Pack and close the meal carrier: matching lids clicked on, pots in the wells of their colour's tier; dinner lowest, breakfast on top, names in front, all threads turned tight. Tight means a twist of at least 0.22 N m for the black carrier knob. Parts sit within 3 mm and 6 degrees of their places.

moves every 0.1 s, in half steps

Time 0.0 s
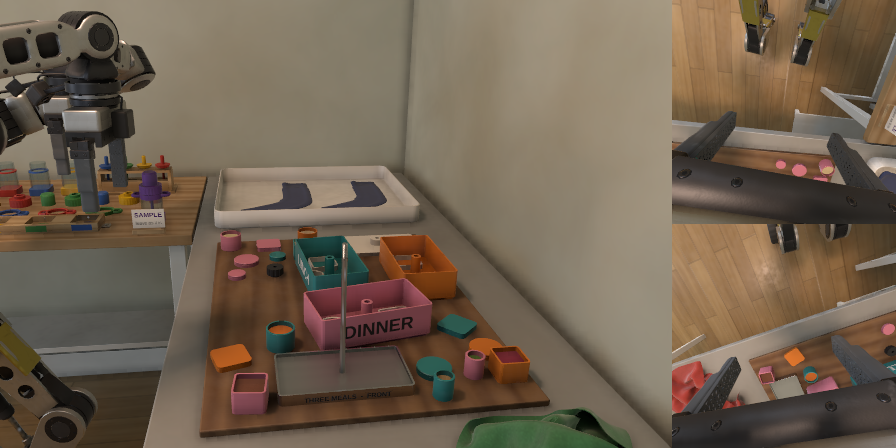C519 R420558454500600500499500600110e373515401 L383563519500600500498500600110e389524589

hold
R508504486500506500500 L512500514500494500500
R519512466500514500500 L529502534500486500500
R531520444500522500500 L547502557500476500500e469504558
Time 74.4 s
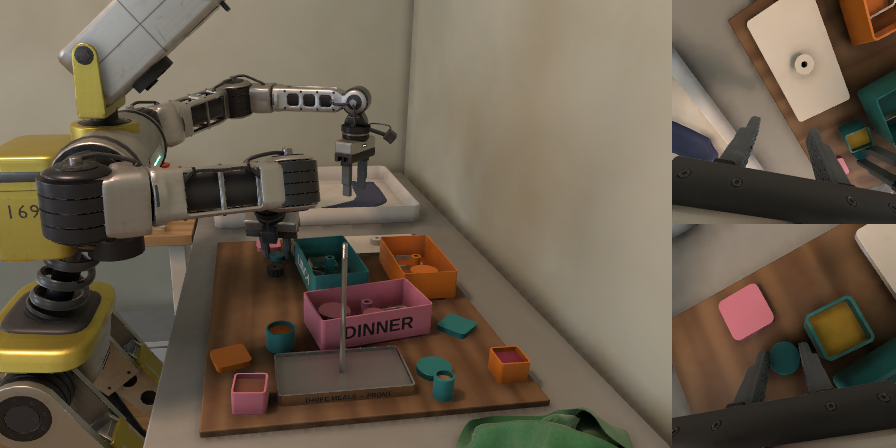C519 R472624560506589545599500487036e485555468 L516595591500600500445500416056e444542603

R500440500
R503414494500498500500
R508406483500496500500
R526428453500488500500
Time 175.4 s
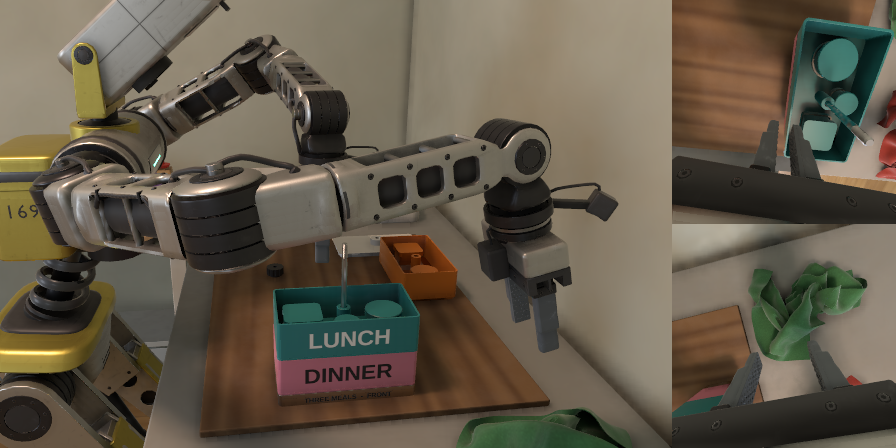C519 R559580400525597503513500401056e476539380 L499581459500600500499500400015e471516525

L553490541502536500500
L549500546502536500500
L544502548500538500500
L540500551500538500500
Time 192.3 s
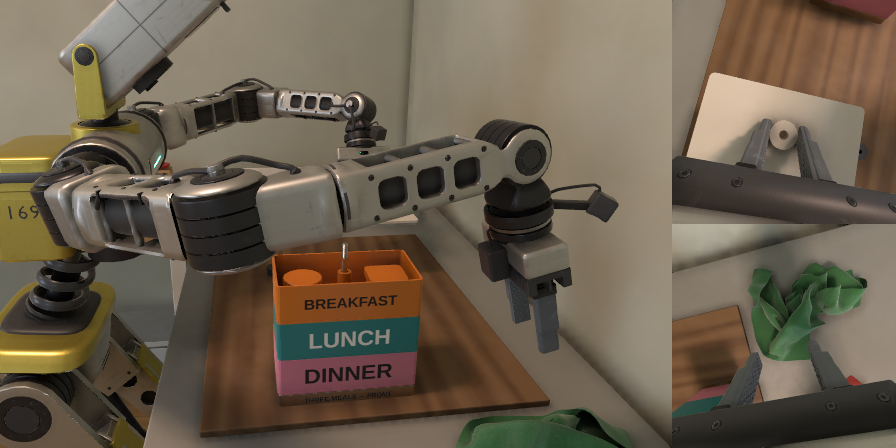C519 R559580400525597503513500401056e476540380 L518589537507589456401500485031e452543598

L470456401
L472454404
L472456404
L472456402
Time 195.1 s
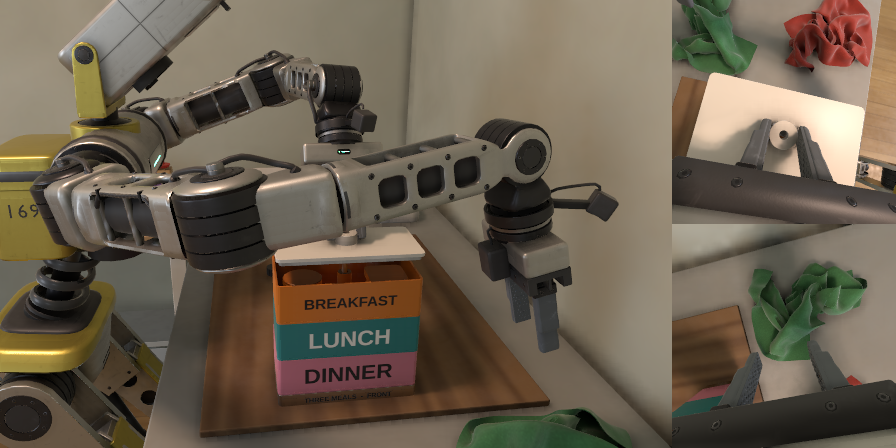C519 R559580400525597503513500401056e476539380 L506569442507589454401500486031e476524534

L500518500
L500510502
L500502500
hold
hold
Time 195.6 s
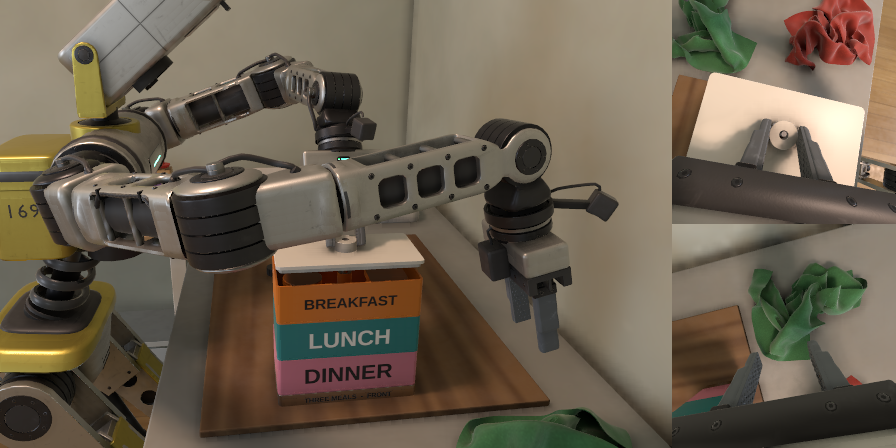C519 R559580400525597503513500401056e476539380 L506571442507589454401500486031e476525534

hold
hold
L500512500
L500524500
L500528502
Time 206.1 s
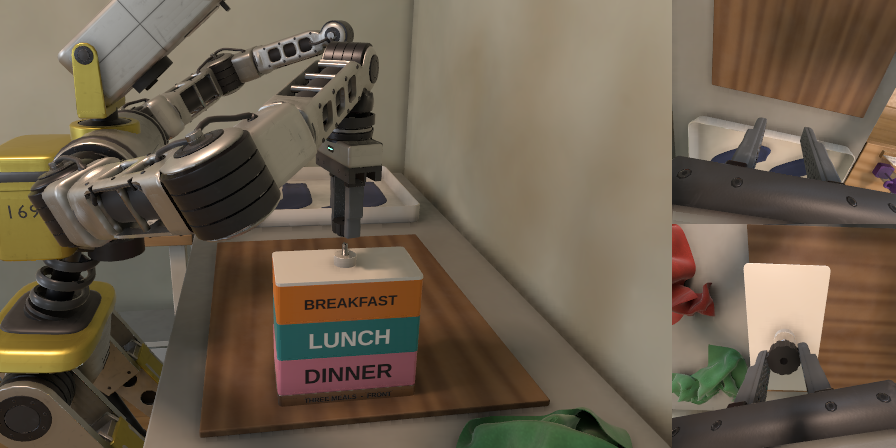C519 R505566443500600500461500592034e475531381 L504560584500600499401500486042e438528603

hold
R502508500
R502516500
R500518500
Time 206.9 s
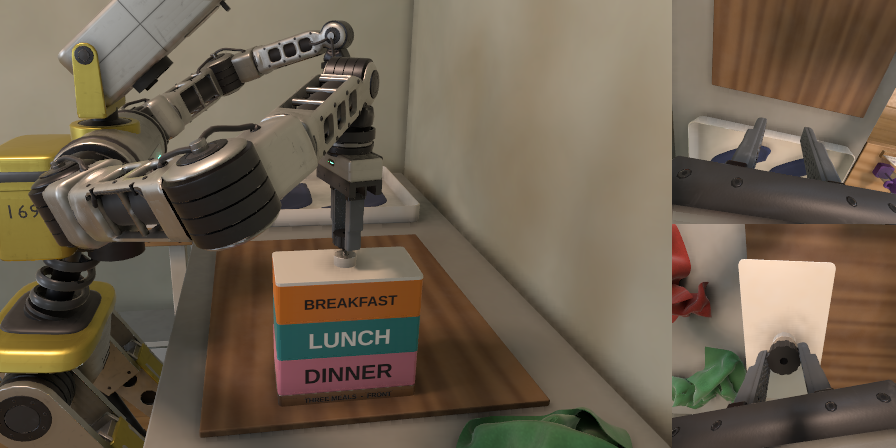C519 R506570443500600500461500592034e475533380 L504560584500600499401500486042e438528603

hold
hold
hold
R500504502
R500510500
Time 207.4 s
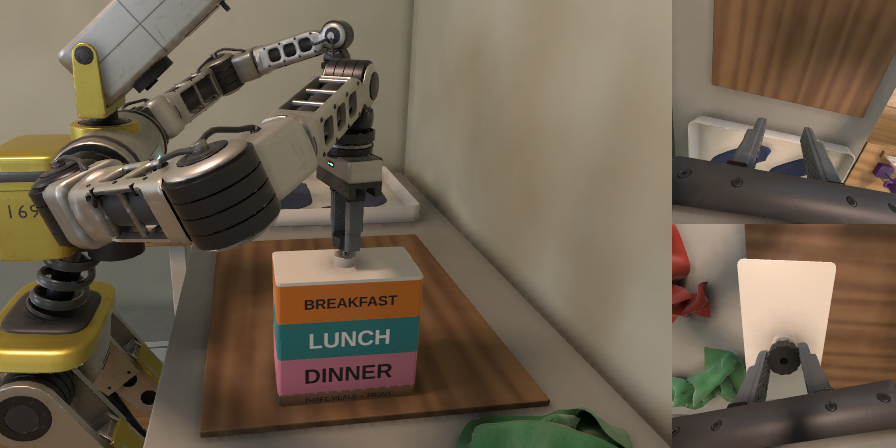C519 R505571443500600500461500592034e475534380 L504560584500600499401500486042e438528603

R500514500
R500510500
hold
R502504502
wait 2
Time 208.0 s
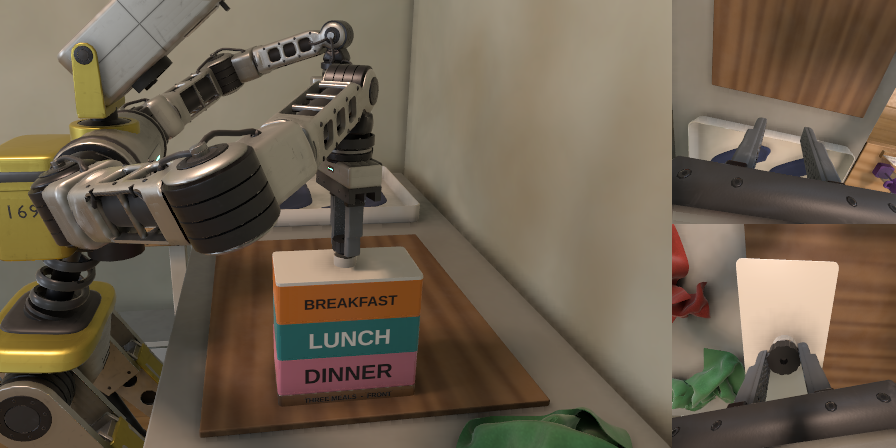C519 R505572443500600500461500592034e475534380 L504560584500600500401500486042e438528603

R502504502500546500500
R502504500500590500500e494490497
R502504502500608500500
R502504502500610500500
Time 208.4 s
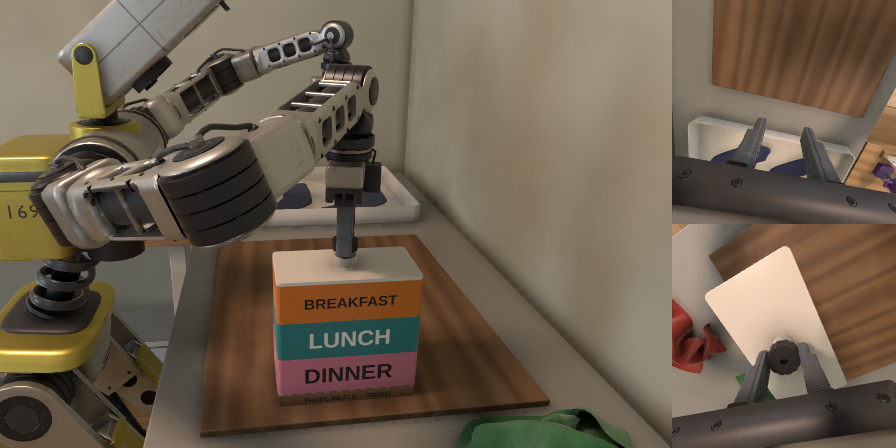C519 R505572443500600500521500598034e475533380 L504560584500600500401500486042e438528603

R502504502500612500500
R502506502500612500500e494486499
R502506502500610500500
R502506502500610500500
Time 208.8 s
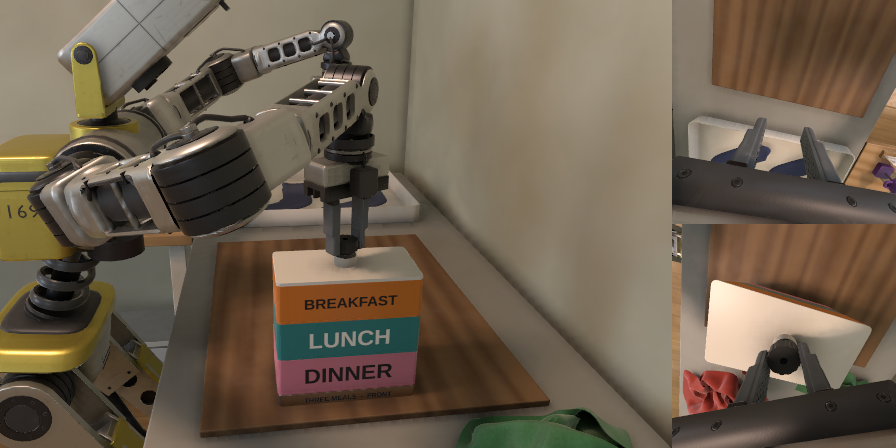C519 R505572443500600500580500561034e473530380 L504560584500600500401500486042e438528603

R502506502500612500500
R504506502500612500500e496488501
R504506502500612500500
R504506502500612500500
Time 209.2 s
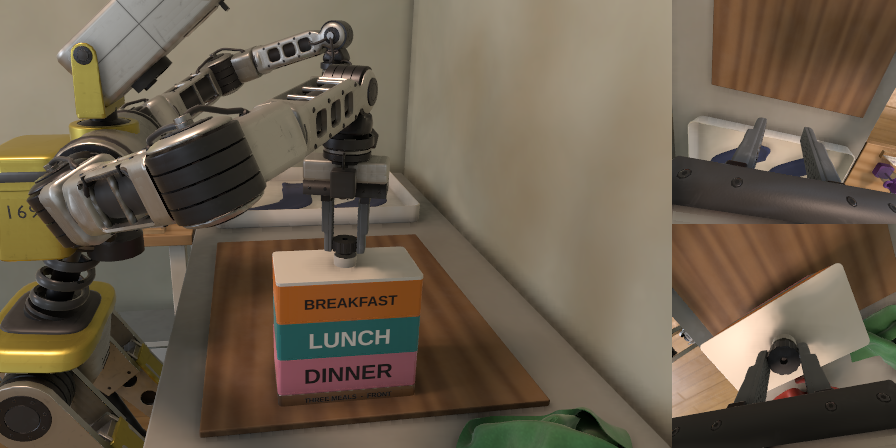C519 R505572443500600500597500474034e472528380 L504560584500600500401500486042e438528603

R504506501500612500500
R504506501500610500500e496484503
R504506501500610500500
R504506501500612500500
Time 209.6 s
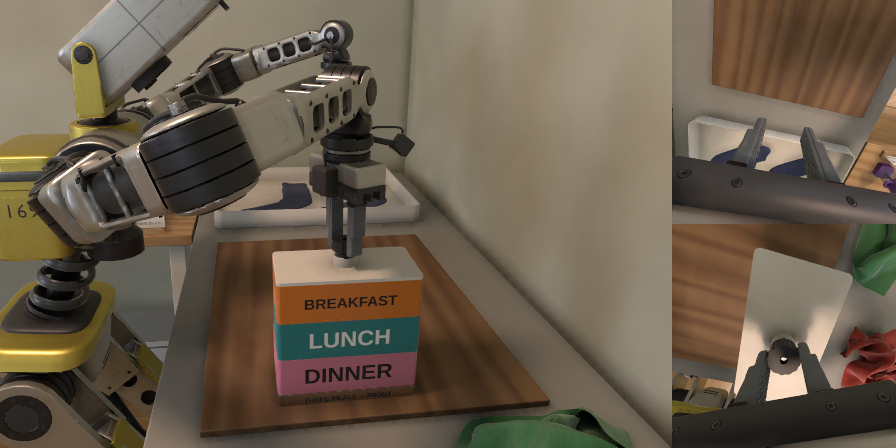C519 R505572443500600500549500413034e471526380 L504560584500600500401500486042e438528603

R504506501500612502500
R504506501500612502500e496486503
R504506501500612500500
R504506501500612500500
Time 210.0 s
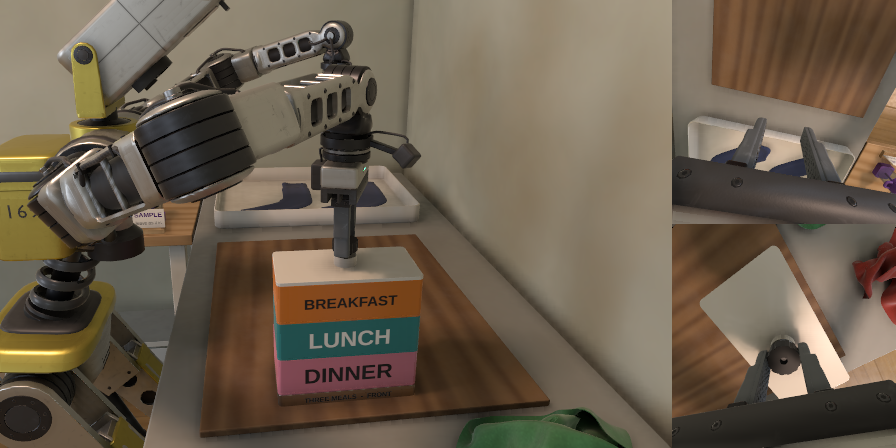C519 R505573443500600500480500402034e470523380 L504560584500600499401500486042e438528603

R502506500500612500500e494484503
R502506500500612500500
R502506500500612500500
R502506500500612500500
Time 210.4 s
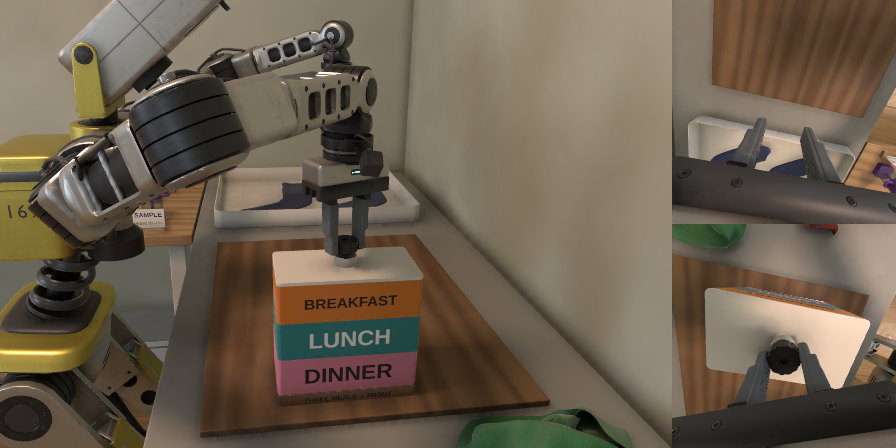C519 R505573443500600500410500456034e469520381 L504560584500600499401500486042e438528603

R502506500500610500500e493482505
R502506500500604500500
R502506500500566500500
R502506500500526500500
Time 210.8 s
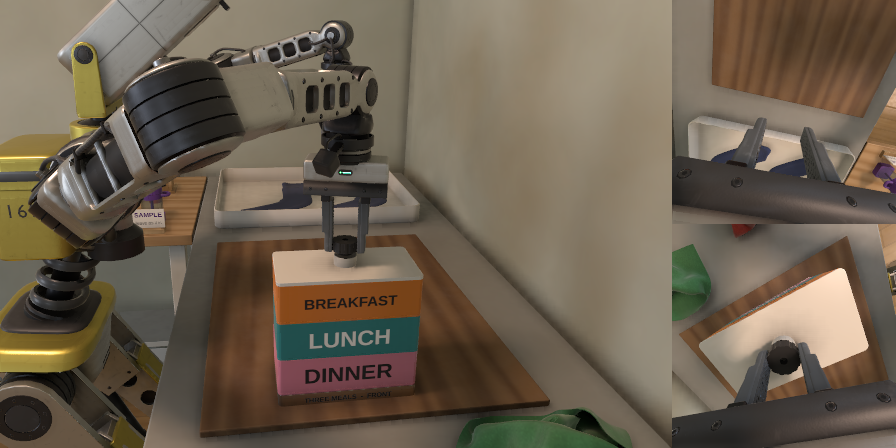C519 R505573443500600500401500513034e468517382 L504560584500600500401500486042e438528603

hold
hold
R502506500500500500513
hold
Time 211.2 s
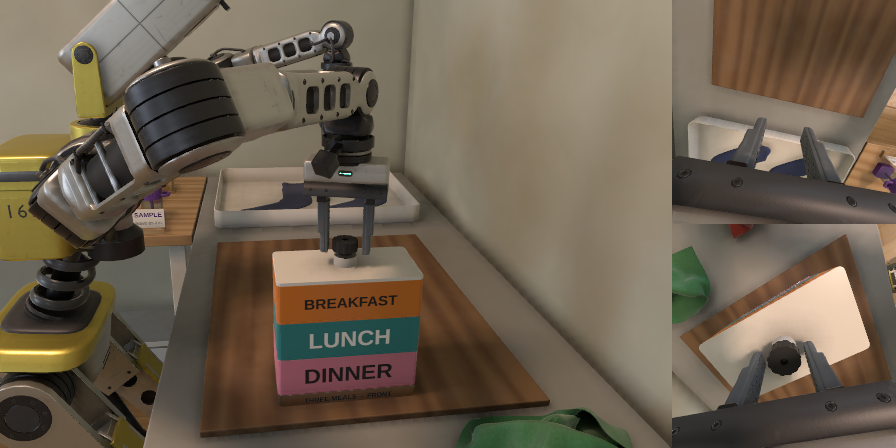C519 R506573443500600500401500514047e468517382 L504560584500600499401500486042e438528603

hold
hold
R500498500500498500500
R500496500500486500500
R500496500500466500500
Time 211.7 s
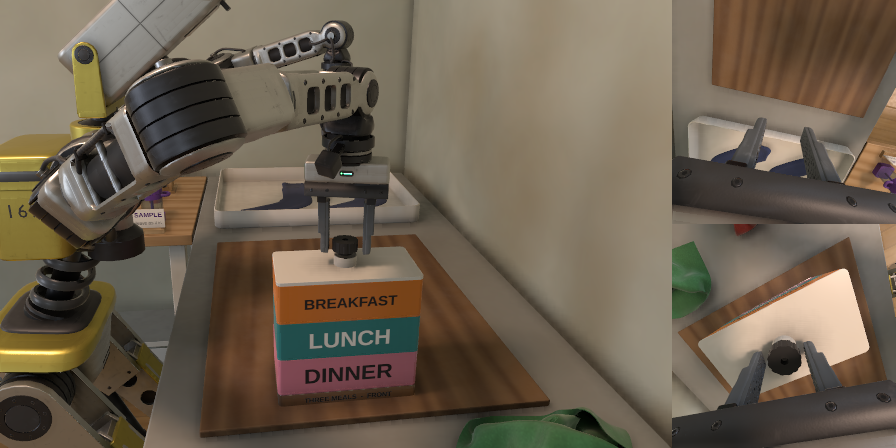C519 R506573443500600500400500506047e468517382 L504560584500600499401500486042e438528603

R500498500500436500500
R500498500500408500500
R500498500500396500500e504512497
R500500500500392500500
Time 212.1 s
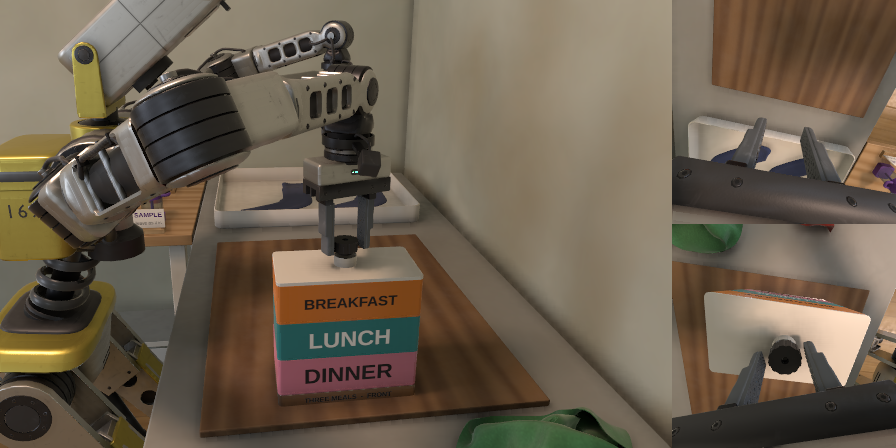C519 R506572443500600500418500443047e469520381 L504560584500600499401500486042e438528603

R500500500500392500500
R500502500500392500500
R500502500500392500500e504510499
R500500500500392500500
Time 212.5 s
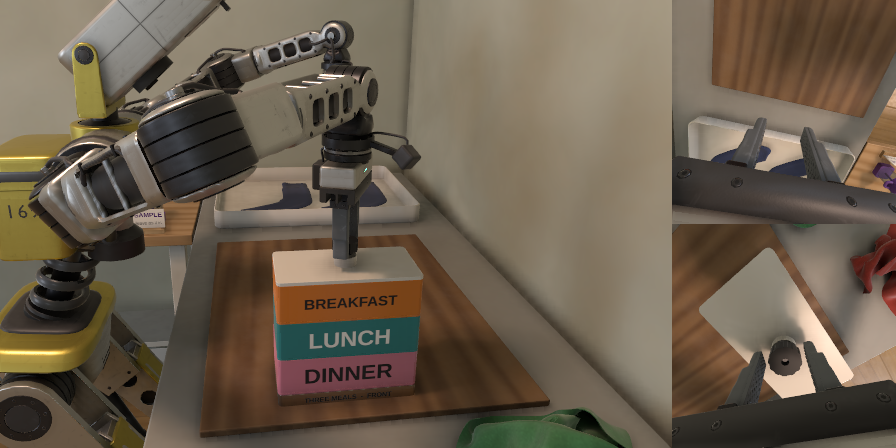C519 R506573443500600500474500404047e470523381 L504560584500600499401500486042e438528603

R500500500500394500500
R500500500500394500500
R500500500500392500500e504510499
R500500500500392500500
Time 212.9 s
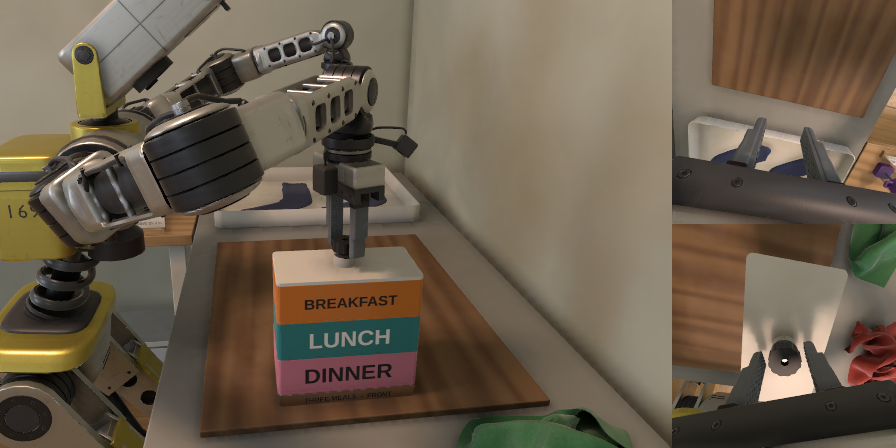C519 R506572443500600500558500419047e472526380 L504560584500600499401500486042e438528603

R500500500500392502500
R500500500500392502500
R500500500500392500500e502510498
R500500500500394500500
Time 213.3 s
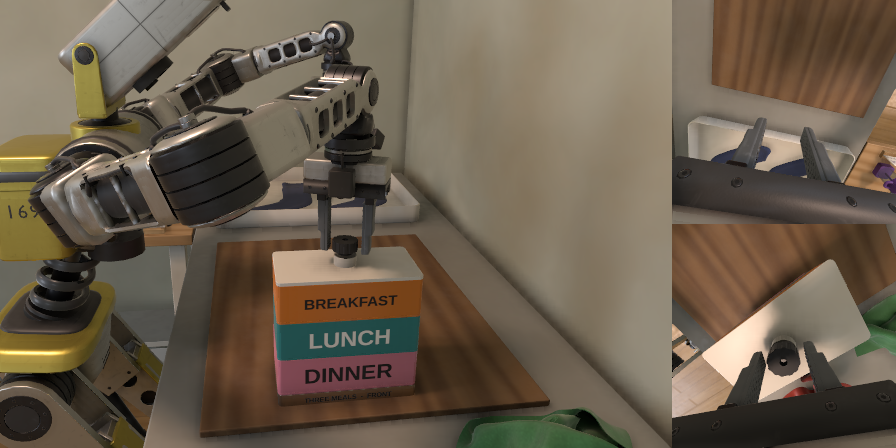C519 R506573443500600500597500475047e473528380 L504560584500600499401500486042e438528603

R500500500500394500500
R500500500500392500500e504510499
R500500500500392500500
R500500500500392500500
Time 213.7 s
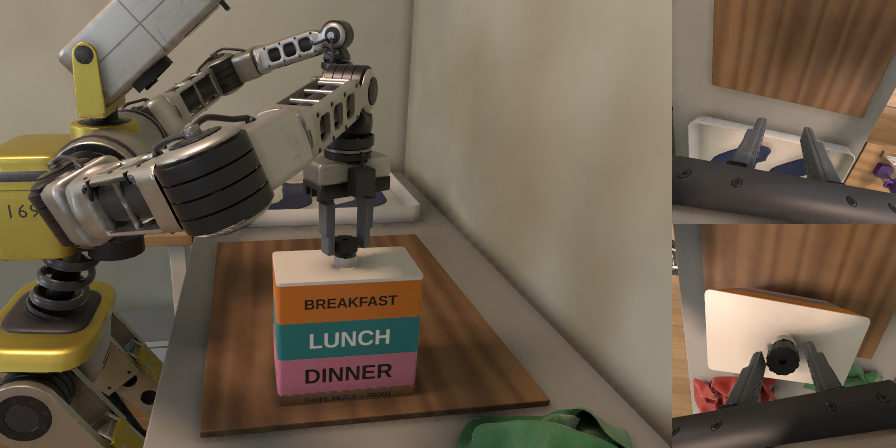C519 R506572443500600500580500559047e474531380 L504560584500600499401500486042e438528603

R500502500500392502500e504510501
R500500500500392500500
R500500500500392500500
R500500500500392500500e502508498
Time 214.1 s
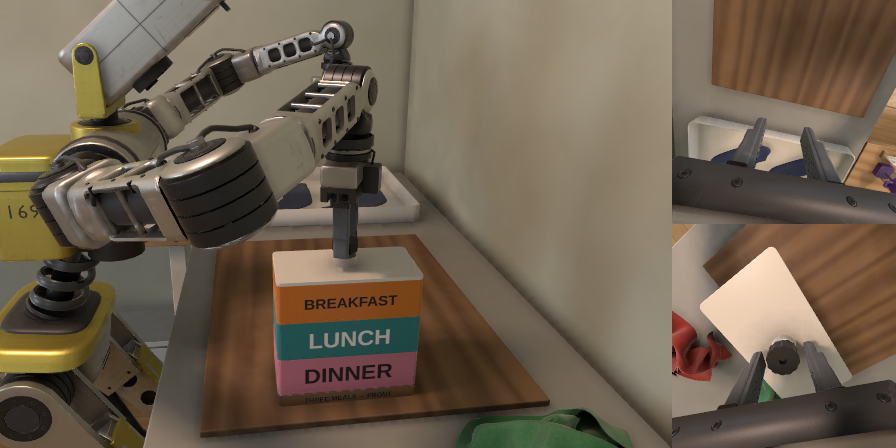C519 R505573443500600500514500599047e475533380 L504560584500600499401500486042e438528603

R500500500500394500500
R500500500500394500500
R500500500500392502500
R500500500500400502500e504506502
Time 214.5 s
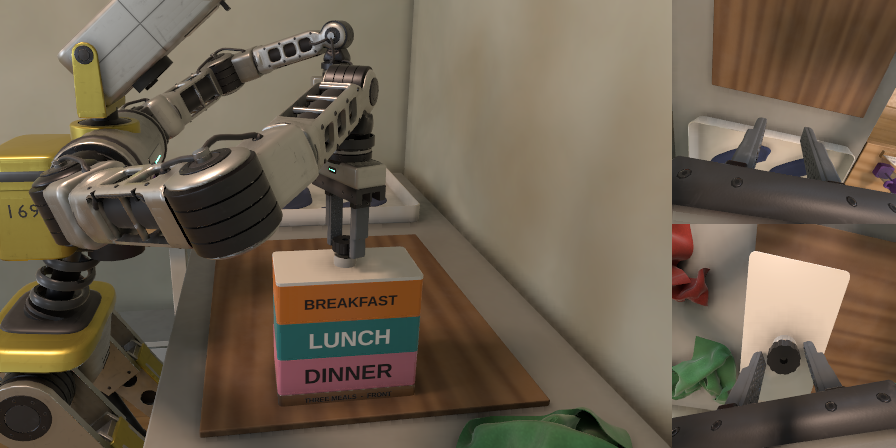C519 R506572443500600500448500585047e476535380 L504560584500600500401500486042e438528603

R500500500500436500500
R500500500
R500500500500496500500
R500500500500500500460
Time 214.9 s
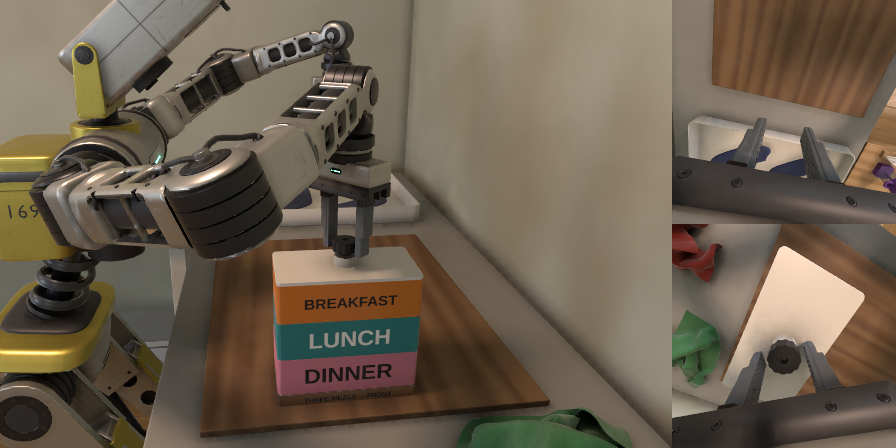C519 R506572443500600500426500567047e476536380 L504560584500600499401500486042e438528603

R500500500500500500460
R500500500500500500460
R500500500500500500490
R500502500500500500490
R500504500500500500490
R500506500
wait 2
R500506500500546500500
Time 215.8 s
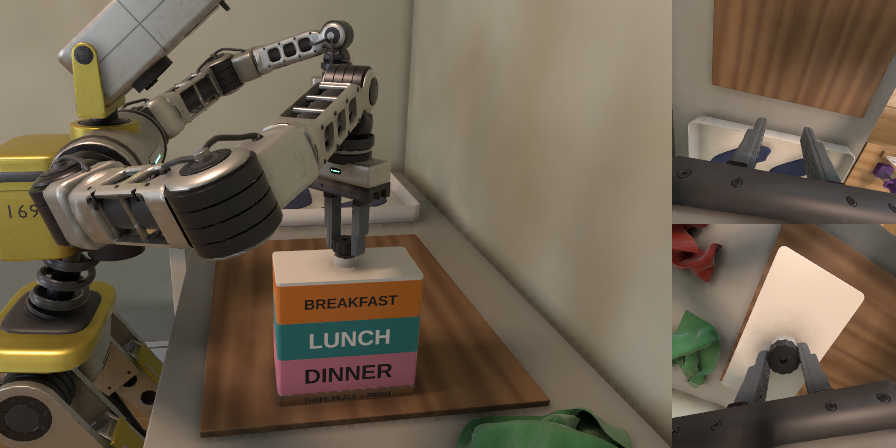C519 R505572443500600500426500567034e476536380 L504560584500600499401500486042e438528603

R500506500500590500500
R500506500500610500500e494490497
R500506500500612500500
R500506500500612500500
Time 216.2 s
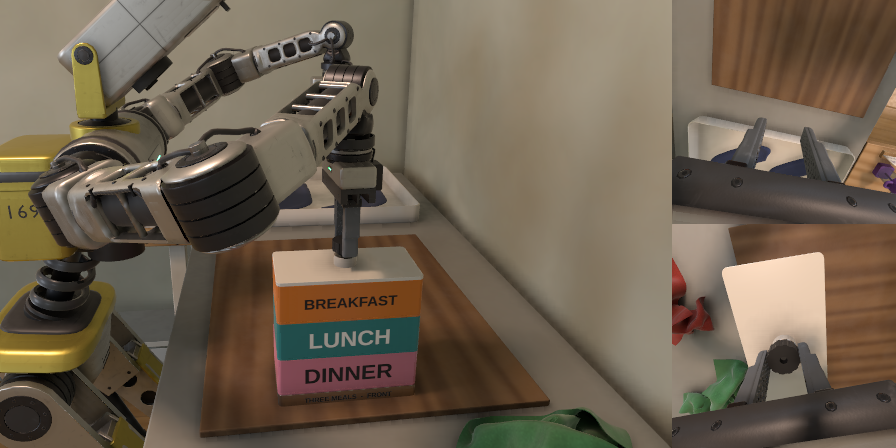C519 R506573443500600500488500599034e475534380 L504560584500600499401500486042e438528603

R500506502500612500500
R500506502500612500500e496490499
R500506502500612500500
R500506502500612500500e494486499
